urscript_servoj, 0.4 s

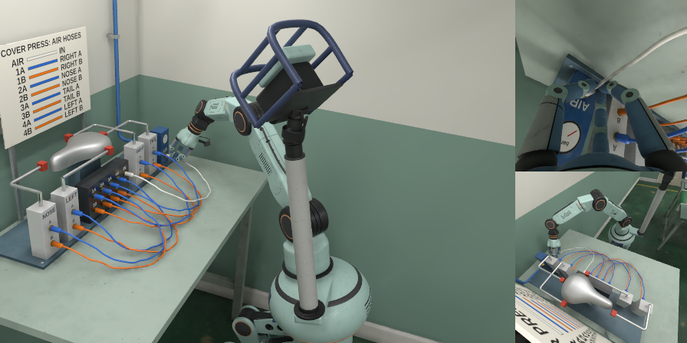R joints 40 34 68 39 53 -158, 589 -355 57, 49 9 -87, -18 98 0, 3, tips 0 -17 146, 5 1 148, -6 2 148. Torso joints 84. Base. Camera -206 1296 919, 23 -87 -44, -95 -30 10
servoj([0.7004, 0.5874, 1.1948, 0.6817, 0.9240, -2.7600])
rq_move(249)
set_thumb([0.000, -0.017, 0.146])
set_index([0.005, 0.001, 0.148])
set_middle([-0.006, 0.002, 0.148])
set_torso([0.084])
set_base([0.000, 0.000, 0.0000])

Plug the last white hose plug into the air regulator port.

servoj([0.6837, 0.6182, 1.1402, 0.6629, 0.9324, -2.7255])
rq_move(255)
set_thumb([0.000, -0.013, 0.144])
set_index([-0.005, -0.002, 0.142])
set_middle([0.005, -0.003, 0.141])
set_base([0.000, 0.000, -0.0006])
